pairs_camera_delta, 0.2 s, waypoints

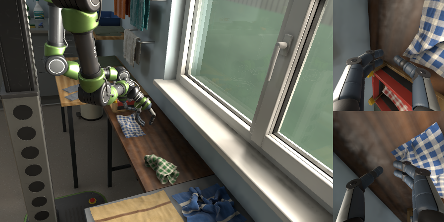R -110 64 1431, 14 88 46, -99 8 15, 22, tips 0 -21 145, 12 19 147, -12 19 146. L -181 -28 1582, 54 57 63, -74 68 2, 23, tips 0 20 145, 12 -19 147, -12 -19 147. Base. Camera 822, 10 -87 -48

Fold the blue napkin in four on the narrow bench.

R: position x=-3 y=-1 z=+1 rotation rx=+1.0 ry=-1.0 rz=+0.0 grip=+13 thumb thumb_x=+0 thumb_y=-9 thumb_z=+0 index index_x=+0 index_y=+10 index_z=+0 middle middle_x=+0 middle_y=+10 middle_z=+0 | L: position x=-5 y=+1 z=-3 rotation rx=-0.6 ry=-0.6 rz=+0.9 grip=+12 thumb thumb_x=+0 thumb_y=+9 thumb_z=+0 index index_x=+0 index_y=-9 index_z=+0 middle middle_x=+0 middle_y=-9 middle_z=+0 | base forward=+0 left=+0 turn_left=+0.0
